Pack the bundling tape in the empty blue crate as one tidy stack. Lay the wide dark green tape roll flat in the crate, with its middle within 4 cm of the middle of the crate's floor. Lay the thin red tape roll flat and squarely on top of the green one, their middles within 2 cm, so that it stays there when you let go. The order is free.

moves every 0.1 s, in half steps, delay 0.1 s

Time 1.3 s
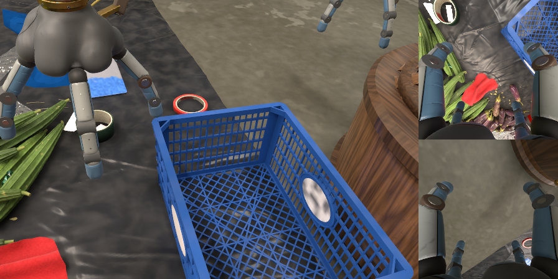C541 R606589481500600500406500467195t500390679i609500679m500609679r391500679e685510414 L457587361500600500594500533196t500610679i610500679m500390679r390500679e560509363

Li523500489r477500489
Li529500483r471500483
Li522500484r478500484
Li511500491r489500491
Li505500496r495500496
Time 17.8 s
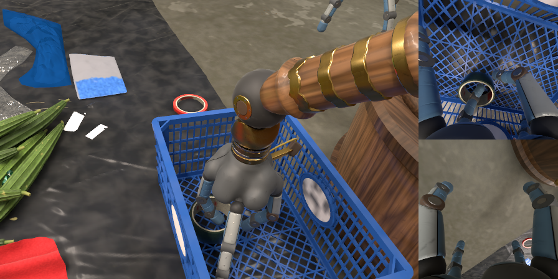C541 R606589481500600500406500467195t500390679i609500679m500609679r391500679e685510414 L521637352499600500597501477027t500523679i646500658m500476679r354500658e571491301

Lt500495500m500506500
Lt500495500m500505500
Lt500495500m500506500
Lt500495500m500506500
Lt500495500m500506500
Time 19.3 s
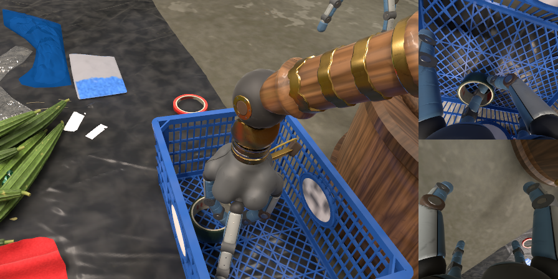C541 R606589481500600500406500467195t500390679i609500679m500609679r391500679e685510414 L521637352499600500597501477000t500509678i634500667m500490678r366500667e571491301

Li492500505r508500505
L500486500i492500505r508500505
L500464500i492500505r508500505
L500450500i492500504r509500505
L499448498
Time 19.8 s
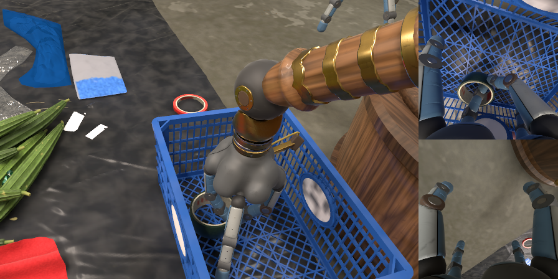C541 R606589481500600500406500467195t500390679i609500679m500609679r391500679e685510414 L521631352499600500597501477000t500509678i622500675m500490678r378500675e572489297

L500462500i496500502
L500484500i496500502r502500501
hold
hold
L500498500
L503496497500496500500
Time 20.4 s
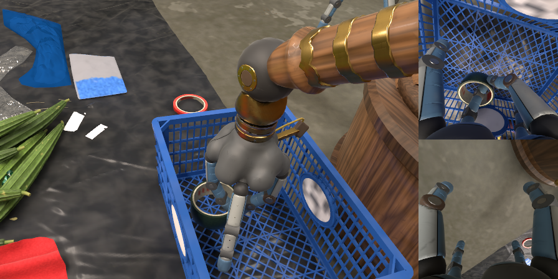C541 R606589481500600500406500467195t500390679i609500679m500609679r391500679e685510414 L521626352499600500597501477000t500509678i616500677m500490678r382500677e573487294

L510494493500486500500
L515494489501478502500
L520494490501472502500
L524496490501468502500e542504501
L522498491501466502500e543506503
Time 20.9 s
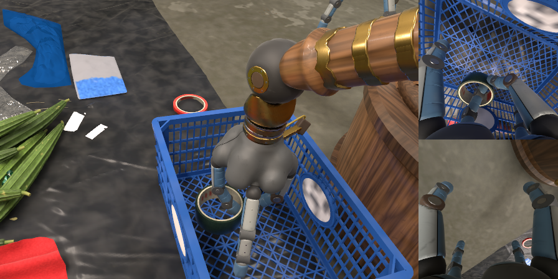C541 R606589481500600500406500467195t500390679i609500679m500609679r391500679e685510414 L525625350499600500600501496000t500509678i616500677m500490678r382500677e582487294

L523500493501466502500e545508511
L524502497499468503500e545510515
L521506500499468503500
L521510502500466500500
L520510502500466500500
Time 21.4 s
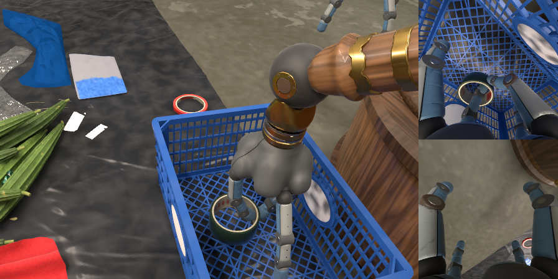C541 R606589481500600500406500467195t500390679i609500679m500609679r391500679e685510414 L530626349497600499597503525000t500509678i616500677m500490678r382500677e593489297

L515510508499468503500
L510514512499470503500
L504520513499472503500
L502526514500480500500
L502534506500490500500t500474481m500540466r501500500
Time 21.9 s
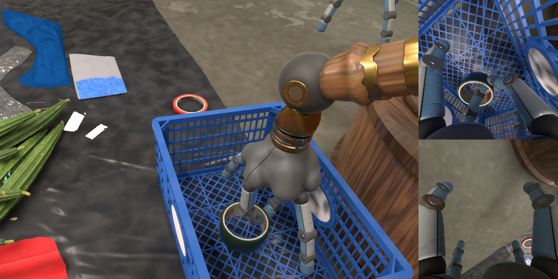C541 R606589481500600500406500467195t500390679i609500679m500609679r391500679e685510414 L534631351497600497583504555000t500509678i616500677m500490678r382500677e601495308

L503534501
L502524499
L500512500r501500500
hold
hold
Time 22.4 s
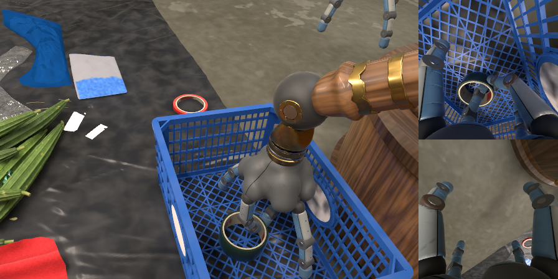C541 R606589481500600500406500467195t500390679i609500679m500609679r391500679e685510414 L534638352497600497582504557000t500509678i616500677m500490678r384500677e600497311

hold
L500500500t500486491m500523485
Lt500501500m500501500
Lm500499500
Lt500501500m500499500
Lt500501499m500498499
Lt500502499m500498499
Lt500509500i512500493m500491499r487500494
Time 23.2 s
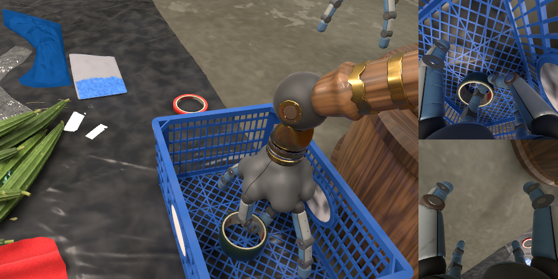C541 R606589481500600500406500467195t500390679i609500679m500609679r391500679e685510414 L534638352497600497582504557005t500512678i616500677m500487679r385500677e600497311

Lt500512501i517500491m500488500r483500491
Lt500508501i517500490m500491501r483500490
Li516500489r484500489
Li513500490r486500490
Li510500492r491500492
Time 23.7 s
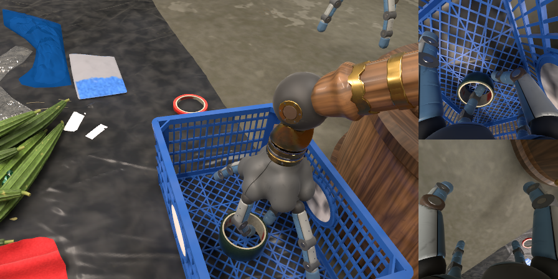C541 R606589481500600500406500467195t500390679i609500679m500609679r391500679e685510414 L534638352497600497582504557027t500523679i635500666m500477679r364500666e600497311

Lr496500496
Lr496500496
Lr495500496
Li501500499
hold
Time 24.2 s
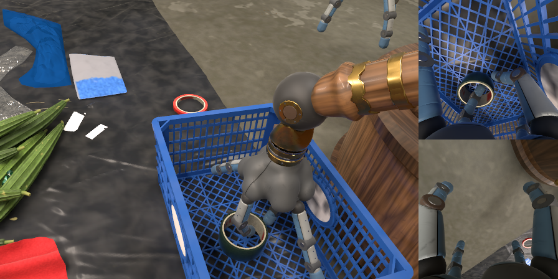C541 R606589481500600500406500467195t500390679i609500679m500609679r391500679e685510414 L534638352497600497582504557027t500523679i645500658m500477679r356500659e600497311

L500484500t500498499m500503499r499500499e500492487
L500456500t500492496i496500503m500512494r502500502e510482472
L501426497t500498500i501500500m500503499r500500499e522474462
L503406495t500494497i497500503m500510495r502500502e529466453
L503396495t500503502i503500498m500495503r499500499e529464453
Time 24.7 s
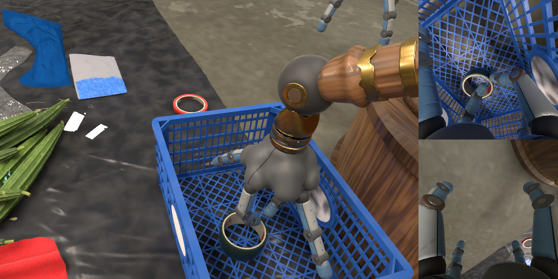C541 R606589481500600500406500467195t500390679i609500679m500609679r391500679e685510415 L534626351497600497582504557016t500519677i644500659m500483676r356500660e604492303

L501392497t500499499i500500501m500502499r498500498e527464458
L497398516t500494497i496500503m500509495r502500501e517476474
L489412545t500501501i500500499m500499501r498500498e503496495
L482434570t500499499i499500500m500502499r498500498e485520519
L476458591t500506503i505500496m500490505r495500496e471536542
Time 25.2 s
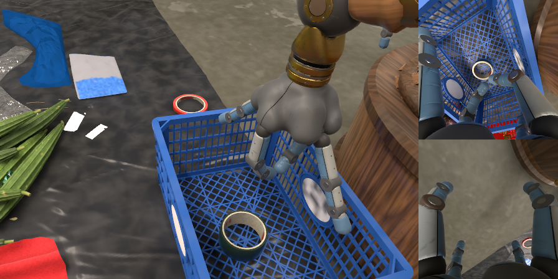C541 R606589481500600500406500467195t500390679i609500679m500609679r391500679e685510414 L533599358496600498582504557010t500517676i639500663m500487675r360500663e607488299

L473476603r495500496e463546557
L472484605i505500496e460548567
L472488605t500501501i504500496r496500496e459548571
L472490605m500499501e459544576
L472492605r497500497
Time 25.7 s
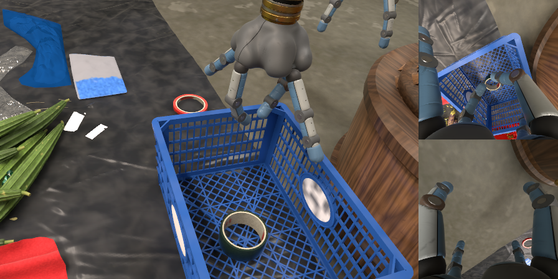C541 R606589481500600500406500467195t500390679i609500679m500609679r391500679e685510414 L525594386497600497582504557022t500521678i644500659m500480678r357500660e596501317

L474496604r495500496
L474500604
L474504604r498500498
L471510603
L473516603
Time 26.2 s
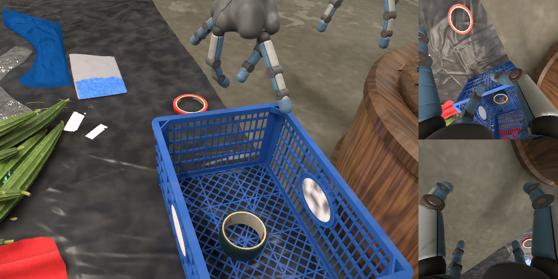C541 R606589481500600500406500467195t500390679i609500679m500609679r391500679e685510414 L517595416497600497582504557022t500521679i646500658m500479679r354500657e586509343

L475526600502500499500
L475536596
L477548589
L480558584504502501500
L481568573
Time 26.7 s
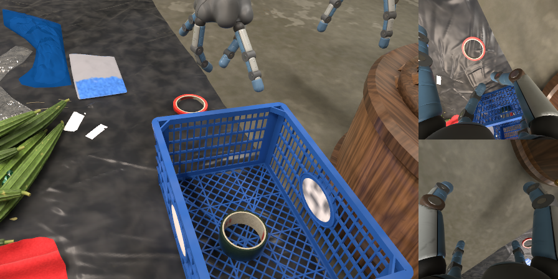C541 R606589481500600500406500467195t500390679i609500679m500609679r391500679e685510414 L510606442499600497582503557022t500521679i646500658m500479679r354500658e577511371

L484578562504500499500
L488580548
L491574532
L495560518503502501500
L499544509
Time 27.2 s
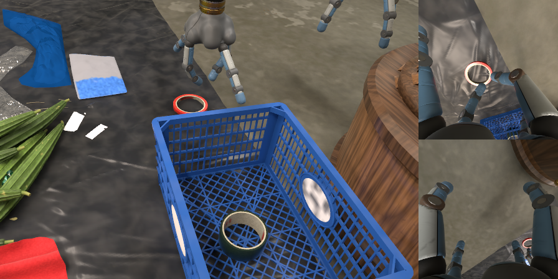C541 R606589481500600500406500467195t500390679i609500679m500609679r391500679e685510414 L506627457501600499582500557022t500521679i646500658m500479679r354500658e567506392

L501528502
hold
L499500498
hold
hold
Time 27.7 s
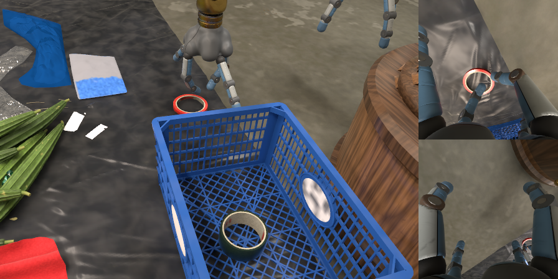C541 R606589481500600500406500467195t500390679i609500679m500609679r391500679e685510414 L506633457500600499583500556022t500521679i646500658m500479679r354500658e566505394

hold
L500514500
L500532500
L500534500503498501500
L499528498
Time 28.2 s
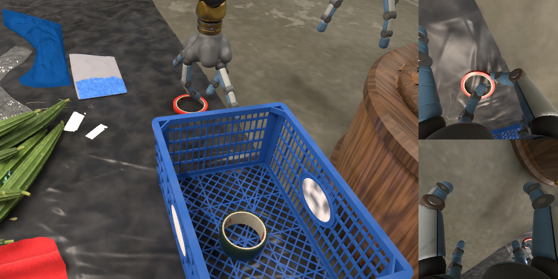C541 R606589481500600500406500467195t500390679i609500679m500609679r391500679e685510414 L506639458500600500582500557022t500521679i646500658m500479679r354500658e563503398

L501522497
L500514500
L500506500
hold
hold
Lt500498501m501502501
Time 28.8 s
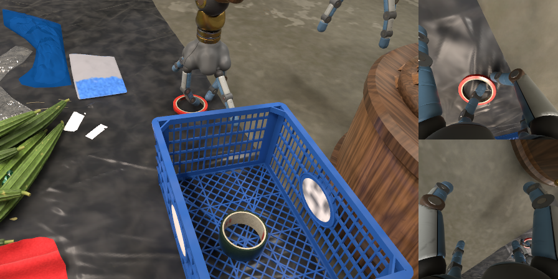C541 R606589481500600500406500467195t500390679i609500679m500609679r391500679e685510414 L506642458500600501582500557021t500520678i646500658m499480678r354500658e560502401

L501504497t500496501m501504501
Lt500496500m501504500
Lt500495500m501505500
Lt500495500m500505500
Lt500496500m500504500
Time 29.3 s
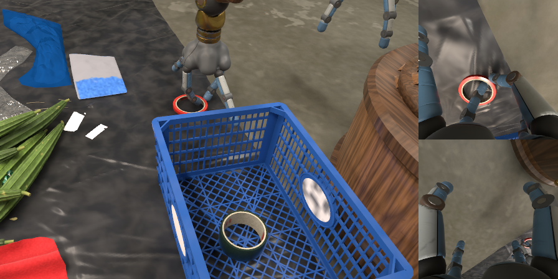C541 R606589481500600500406500467195t500390679i609500679m500609679r391500679e685510414 L506642458500600501582500557008t500514679i646500658m500486679r354500658e560502401

Lt500500499m500501499
Lt500490493i497500503m500516490r503500503
Lt500479486i493500506m500530478r507500506
Lt500473481i492500506m500538470r507500506
Li492500506r508500506
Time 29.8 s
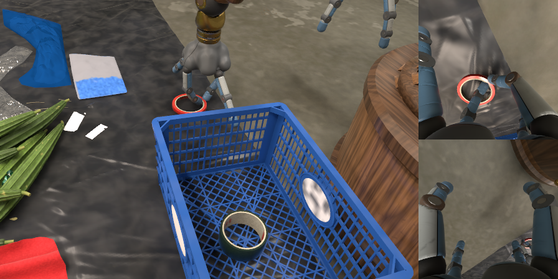C541 R606589481500600500406500467195t500390679i609500679m500609679r391500679e685510414 L506642458500600501582500557003t500511677i640500663m500489677r360500663e559502401

Lt500475482i492500506r508500506
Li492500505r508500506
Li492500505r508500505
Li492500505r508500505
L503498497i492500505r507500504
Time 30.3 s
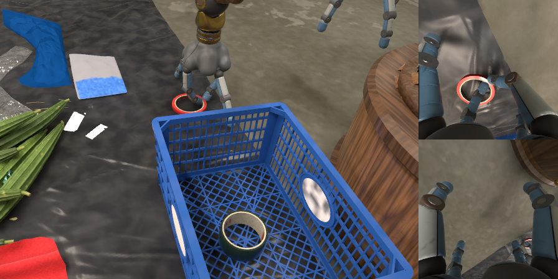C541 R606589481500600500406500467195t500390679i609500679m500609679r391500679e685510414 L506642458500600501582500557003t500511677i628500671m500489677r372500671e559502401

L503478497i491500505r507500504
L501456497i492500504
L500448500i494500503r504500502
L500452500
L500470500i497500501r503500501
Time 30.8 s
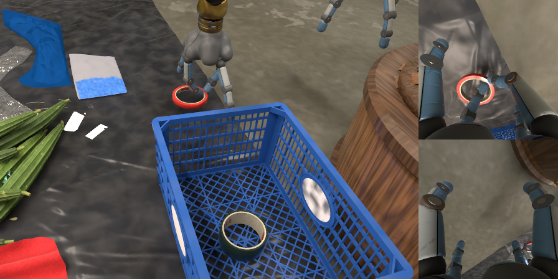C541 R606589481500600500406500467195t500390679i609500679m500609679r391500679e685510414 L506633457499600501582500557003t500511677i617500677m500489677r379500675e567506393

hold
Li499500500r503500501
hold
L501492497
L502468493
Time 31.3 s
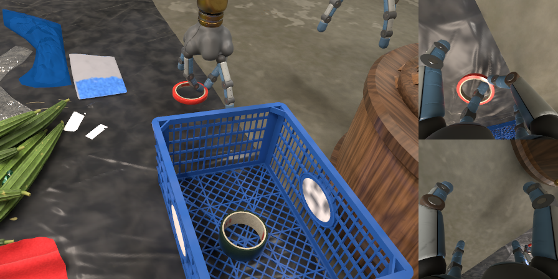C541 R606589481500600500406500467195t500390679i609500679m500609679r391500679e685510414 L506631457500600501582500557003t500511677i615500677m500489677r383500676e567506392

L504444486
L509424468500498500500
L512414450500496500500
L516416438499496498500
L518422431497496499500
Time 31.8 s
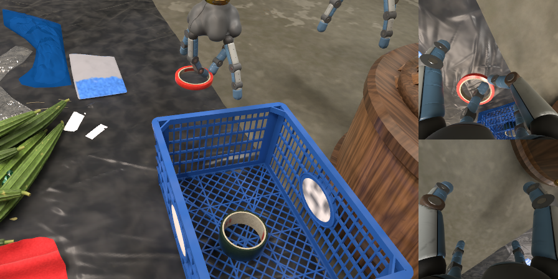C541 R606589481500600500406500467195t500390679i609500679m500609679r391500679e685510414 L509611447499600501581500559003t500511677i615500677m500489677r383500677e576511372

L518428423498496501500
L521434418499496498500
L523444413499496498500
L526452408497496499500e524490409
L526462402
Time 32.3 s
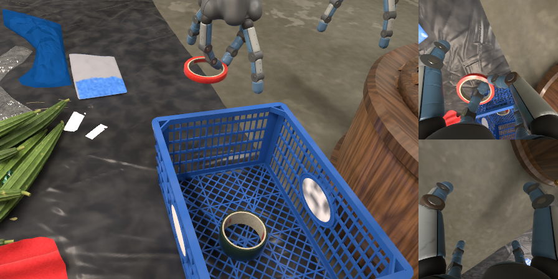C541 R606589481500600500406500467195t500390679i609500679m500609679r391500679e685510414 L515594424499600501578501562003t500511677i615500677m500489677r383500677e585510346

L525472400497498499500
L527484397
L528492395500498500500
L528498395e535466412
L528502395
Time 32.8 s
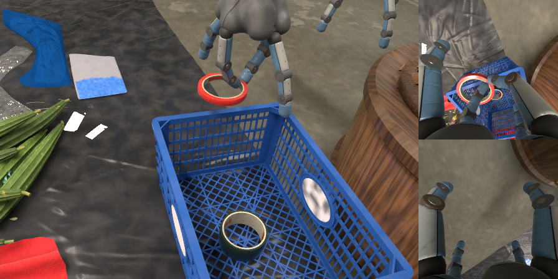C541 R606589481500600500406500467195t500390679i609500679m500609679r391500679e685510414 L523590395499600500578501563003t500511677i615500677m500489677r383500677e595503321

L529508397
L529512399
L527518399e534456435
L525524400e532456440
L527536404e531462453
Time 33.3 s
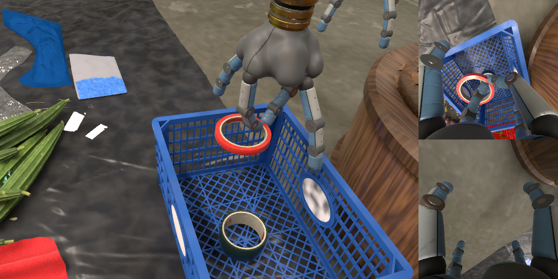C541 R606589481500600500406500467195t500390679i609500679m500609679r391500679e685510414 L530594367499600500578501563003t500511677i615500677m500489677r383500677e605491302

L523548413e525470465
L515566435e508488485
L508582460e494506506
L503582484
L499570498
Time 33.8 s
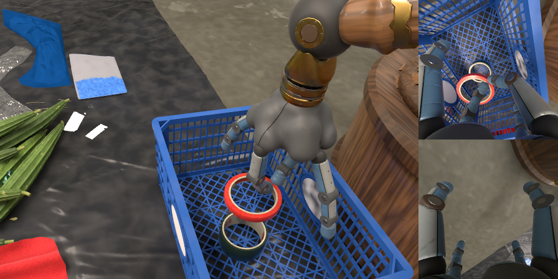C541 R606589481500600500406500467195t500390679i609500679m500609679r391500679e685510414 L534612352499600500578500563003t500511677i615500677m500489677r383500677e607488298

L499552503
L501536502
L501518502
hold
hold
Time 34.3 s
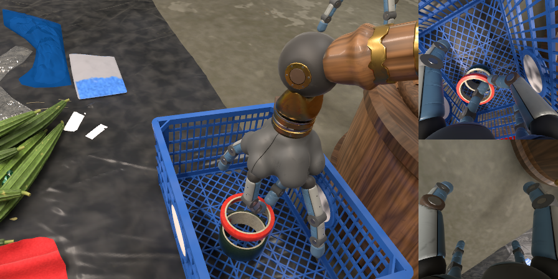C541 R606589481500600500406500467195t500390679i609500679m500609679r391500679e685510414 L534623352499600500578501563003t500511677i615500677m500489677r383500677e604492304

hold
hold
L502516499
L502534499m498537470r501500501
L502534499
L501526497
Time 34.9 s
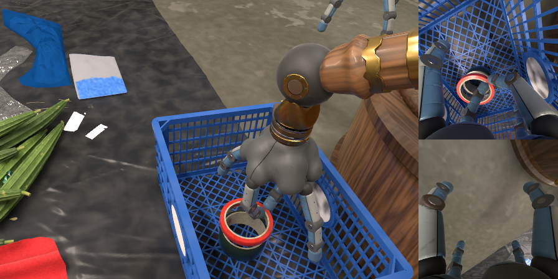C541 R606589481500600500406500467195t500390679i609500679m500609679r391500679e685510414 L534629352499600500578501563003t500511677i615500677m500489677r384500677e603494307

L500518500e491504505
L500512500e492502502
Le497502503
hold
hold
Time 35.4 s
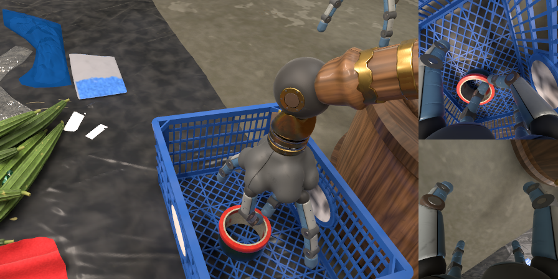C541 R606589481500600500406500467195t500390679i609500679m500609679r391500679e685510414 L534632352499600500578501563003t500511677i615500677m500489677r384500677e601495308

hold
L502500499t500487492m499520487
Lt500501500m500501500
Lm500499500
Lt500501500m500499500
Lt500501499m500499499
Lt500502499m500498499
Lt500509500i513500494m500491500r488500493
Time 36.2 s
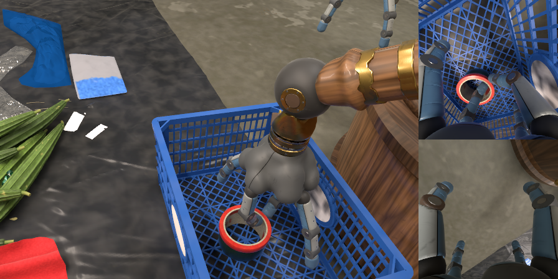C541 R606589481500600500406500467195t500390679i609500679m500609679r391500679e685510414 L534632352499600500578501563009t500514677i615500677m500486677r384500677e602495308

Lt500509501i517500491m500491501r480500488
Lt500507502i517500490r478500486
Li516500489m500497501r483500488
Li513500490r489500492
Li510500492r494500495
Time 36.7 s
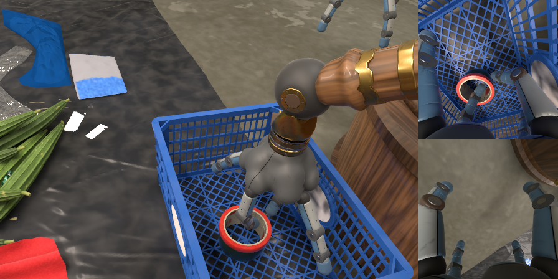C541 R606589481500600500406500467195t500390679i609500679m500609679r391500679e685510414 L534632352499600500578501563027t500524679i640500662m500477678r358500661e602495308

Lr497500497
hold
Li502500499
L500486500r499500499
L500466500
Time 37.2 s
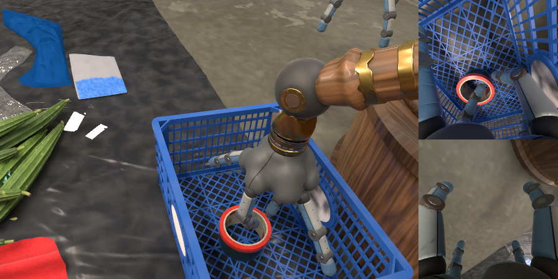C541 R606589481500600500406500467195t500390679i609500679m500609679r391500679e685510414 L534631352499600500578501563028t500524679i646500657m500477678r355500658e602495308

L499444498
L500426500e519476467
L501414502e518472463
L501408502e521472466
L500406500e520472469
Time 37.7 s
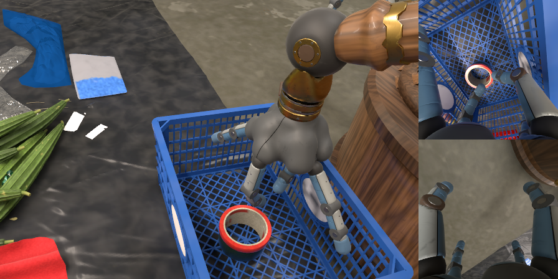C541 R606589481500600500406500467195t500390679i609500679m500609679r391500679e685510415 L534610352499600500578501563028t500524679i646500657m500477678r354500657e608488299

L500406500e518472469
L502412499e515476474
L500424500e511480480
L501438502e506484486
L501452502
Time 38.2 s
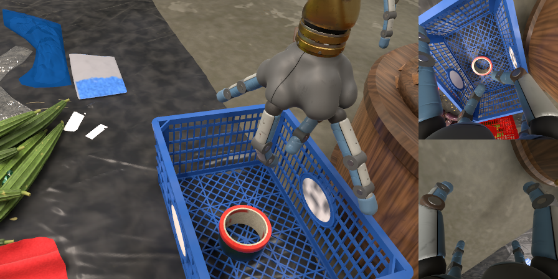C541 R606589481500600500406500467195t500390679i609500679m500609679r391500679e685510415 L534588352499600500578501563028t500524679i646500657m500477678r354500657e612481292

L501470502
L500486500
hold
hold
hold
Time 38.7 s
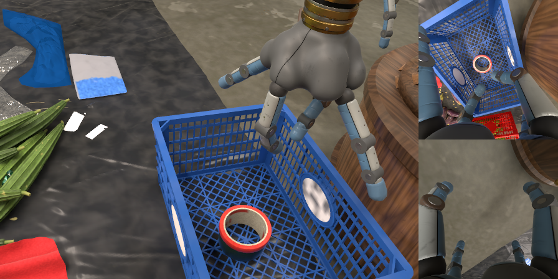C541 R606589481500600500406500467195t500390679i609500679m500609679r391500679e685510415 L534584352499600500578501563028t500524679i646500657m500477678r354500657e613480291

hold
hold
hold
hold
hold
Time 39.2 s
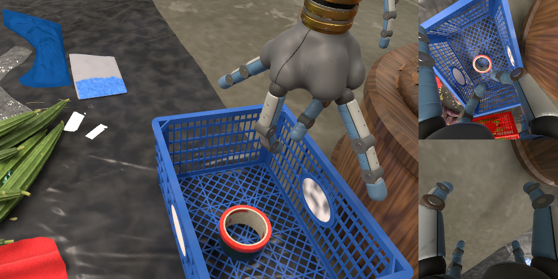C541 R606589481500600500406500467195t500390679i609500679m500609679r391500679e685510414 L534584352499600500578501563028t500524679i646500657m500477678r354500657e613480291

hold
hold
hold
hold
hold
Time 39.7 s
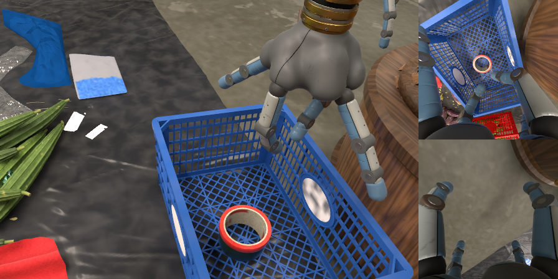C541 R606589481500600500406500467195t500390679i609500679m500609679r391500679e685510414 L534584352499600500578501563028t500524679i646500657m500477678r354500657e613480291

done
